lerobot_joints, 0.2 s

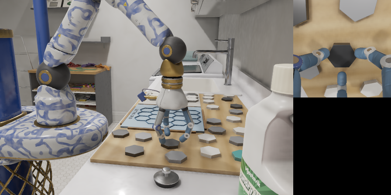R joints 1 26 -17 109 10 47 -74, 482 -104 42, 0 0 -100, 62 78 1, 50, tips 0 -33 147, 29 16 146, -29 16 146. Torso joints 586. Base. Camera 526 -784 328, -16 96 -24, 99 17 0
{"j1.pos": 0.5, "j2.pos": 25.6, "j3.pos": -16.6, "j4.pos": 108.6, "j5.pos": 10.1, "j6.pos": 47.0, "j7.pos": -74.1, "grip.pos": 35, "thumb_x.pos": 0.0, "thumb_y.pos": -33.1, "thumb_z.pos": 146.6, "index_x.pos": 28.6, "index_y.pos": 16.2, "index_z.pos": 146.2, "middle_x.pos": -28.7, "middle_y.pos": 16.2, "middle_z.pos": 146.2, "t1.pos": 586.2, "forward.pos": 0.0, "left.pos": 0.0, "turn_left.pos": 0.0}

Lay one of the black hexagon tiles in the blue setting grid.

{"j1.pos": 0.8, "j2.pos": 26.6, "j3.pos": -16.3, "j4.pos": 109.1, "j5.pos": 10.5, "j6.pos": 45.5, "j7.pos": -74.4, "grip.pos": 31, "thumb_x.pos": 0.0, "thumb_y.pos": -29.1, "thumb_z.pos": 146.6, "index_x.pos": 25.6, "index_y.pos": 14.8, "index_z.pos": 146.2, "middle_x.pos": -25.7, "middle_y.pos": 14.7, "middle_z.pos": 146.2, "t1.pos": 586.3, "forward.pos": 0.2, "left.pos": 0.0, "turn_left.pos": 0.0}
